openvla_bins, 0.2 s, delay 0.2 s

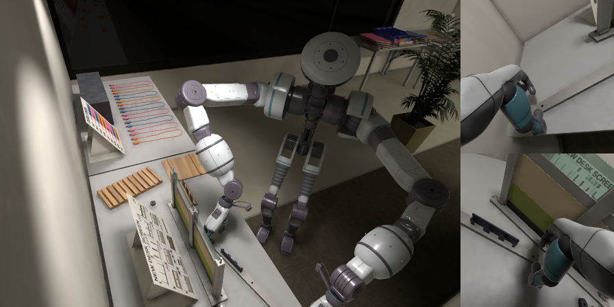R -72 383 1281, -8 78 62, -72 38 -57, 26, tips 24 26 133, 25 90 135, 8 54 93. L 270 632 1008, -9 77 63, 72 -38 58, 26, tips 24 -25 133, 25 -90 135, 9 -54 93. Base. Camera 1150, 8 -77 -63

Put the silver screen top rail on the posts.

125 140 136 129 128 128 56 128 128 128 128 128 128 128 128 128 126 141 138 128 128 128 56 128 128 128 128 128 128 128 128 128 128 128 128
